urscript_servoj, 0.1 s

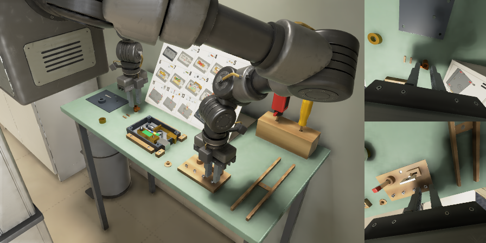R joints 64 45 -114 114 -56 -33 -22, 336 -294 45, 0 0 -100, -8 -100 0, 20. L joints 72 21 -116 92 -57 -18 69, 450 177 42, 0 0 -100, 100 0 0, 27. Torso joints 914. Base. Camera -173 -649 659, 60 56 -57, 68 -74 0
servoj([1.1237, 0.7794, -1.9900, 1.9901, -0.9842, -0.5745, -0.3826]) # right
rq_move(208) # right
servoj([1.2534, 0.3697, -2.0289, 1.5976, -1.0011, -0.3115, 1.2052]) # left
rq_move(193) # left
set_torso([0.914])
set_base([0.000, 0.000, 0.0000])

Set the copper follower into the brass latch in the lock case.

servoj([1.2359, 0.3638, -2.0328, 1.5712, -0.9850, -0.3150, 1.1864]) # left
set_base([0.000, 0.000, -0.0004])
